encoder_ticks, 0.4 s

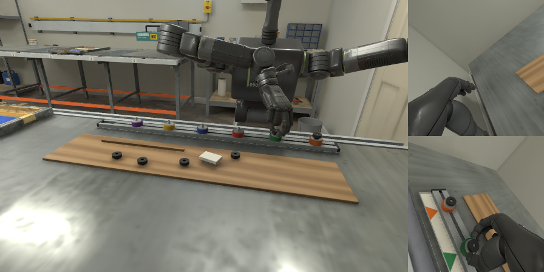R joints 122 22 -100 116 -112 63 -109, 472 43 46, 0 0 -100, 84 54 0, 30, tips 15 24 124, 24 70 125, 6 69 125, -10 40 66, -22 39 59. L joints 137 60 -71 86 87 -105 24, 504 383 333, 0 -1 -100, -100 0 0, 96, tips 15 12 123, 21 -106 124, 4 -106 125, -13 -107 122, -28 -104 102. Torso joints 134. Base. Camera 1186 -51 337, -89 -17 -42, -20 98 2
3435,2296,906,3367,774,2769,804,30,15,24,124,24,70,125,6,69,125,-10,40,66,-22,39,59,3605,2736,1244,3021,3034,850,2326,96,15,12,123,21,-106,124,4,-106,125,-13,-107,122,-28,-104,102,134,0,0,2048

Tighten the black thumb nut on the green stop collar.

3439,2283,905,3369,765,2800,861,18,15,28,125,24,60,125,6,62,125,-10,40,66,-21,39,59,3605,2736,1244,3021,3034,850,2326,96,15,12,123,21,-106,124,4,-106,125,-13,-107,122,-28,-104,102,134,0,0,2048
